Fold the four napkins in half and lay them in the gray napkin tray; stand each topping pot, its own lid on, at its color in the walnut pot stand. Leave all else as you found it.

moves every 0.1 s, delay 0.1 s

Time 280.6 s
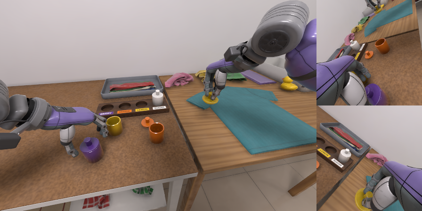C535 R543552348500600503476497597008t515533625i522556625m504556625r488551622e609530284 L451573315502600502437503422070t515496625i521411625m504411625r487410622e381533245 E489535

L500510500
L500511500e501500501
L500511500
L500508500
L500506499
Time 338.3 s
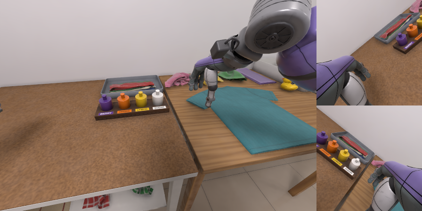C535 R531547339499600506473493596073t515503625i521591626m504590625r487591622e604530290 L390550314500600503506503400072t515497624i521410626m504410625r487409621e375527219 E489535

hold
hold
hold
hold
hold
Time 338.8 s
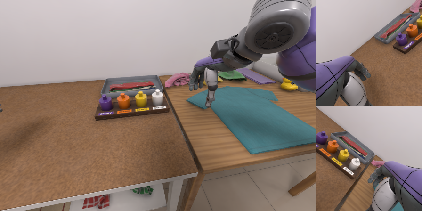C535 R531547339499600506473493596073t515503625i521591626m504590625r487591622e604530290 L390550314500600503506503400072t515497624i521410626m504410625r487409621e375527219 E489535

done
